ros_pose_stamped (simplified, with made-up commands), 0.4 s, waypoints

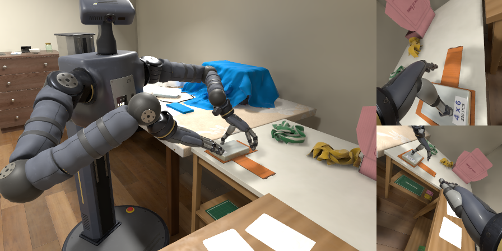R 493 -186 936, 3 8 -100, 50 86 9, 28, tips 55 103 75, 26 140 101, 4 153 102, -17 145 97, -40 123 85. L 506 247 810, 0 0 -100, -98 -19 0, 96, tips 16 20 119, 21 -112 122, 4 -114 121, -13 -114 117, -28 -111 97. Base. Camera 795 -741 1310, -44 82 -38, 88 48 2
right_pose: {position: {x: 0.4933, y: -0.1859, z: 0.9363}, orientation: {x: 0.258, y: 0.965, z: 0.045, w: 0.006}}
right_gripper: {position: 0.0282}
right_thumb: {thumb_x: 0.0549, thumb_y: 0.1035, thumb_z: 0.0749}
right_index: {index_x: 0.0261, index_y: 0.1402, index_z: 0.1011}
right_middle: {middle_x: 0.0040, middle_y: 0.1532, middle_z: 0.1020}
right_ring: {ring_x: -0.0173, ring_y: 0.1450, ring_z: 0.0971}
right_little: {little_x: -0.0395, little_y: 0.1232, little_z: 0.0851}
left_pose: {position: {x: 0.5058, y: 0.2475, z: 0.8103}, orientation: {x: 0.770, y: -0.638, z: 0.001, w: 0.002}}
left_gripper: {position: 0.0960}
left_thumb: {thumb_x: 0.0155, thumb_y: 0.0196, thumb_z: 0.1187}
left_index: {index_x: 0.0207, index_y: -0.1116, index_z: 0.1217}
left_middle: {middle_x: 0.0038, middle_y: -0.1138, middle_z: 0.1214}
left_ring: {ring_x: -0.0128, ring_y: -0.1139, ring_z: 0.1174}
left_little: {little_x: -0.0282, little_y: -0.1109, little_z: 0.0974}
base: {forward: 0.0000, left: 0.0000, turn_left: 0.000}

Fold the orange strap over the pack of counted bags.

right_pose: {position: {x: 0.5278, y: -0.0931, z: 0.8887}, orientation: {x: 0.155, y: 0.986, z: 0.055, w: 0.009}}
right_gripper: {position: 0.0292}
right_thumb: {thumb_x: 0.0550, thumb_y: 0.1034, thumb_z: 0.0750}
right_index: {index_x: 0.0263, index_y: 0.1426, index_z: 0.0986}
right_ring: {ring_x: -0.0172, ring_y: 0.1451, ring_z: 0.0970}
right_little: {little_x: -0.0396, little_y: 0.1229, little_z: 0.0858}
left_pose: {position: {x: 0.5422, y: 0.2311, z: 0.8091}, orientation: {x: 0.906, y: -0.423, z: -0.002, w: 0.002}}
left_thumb: {thumb_x: 0.0147, thumb_y: 0.0196, thumb_z: 0.1188}
left_index: {index_x: 0.0209, index_y: -0.1155, index_z: 0.1188}
left_ring: {ring_x: -0.0127, ring_y: -0.1147, ring_z: 0.1175}
left_little: {little_x: -0.0277, little_y: -0.1107, little_z: 0.0972}
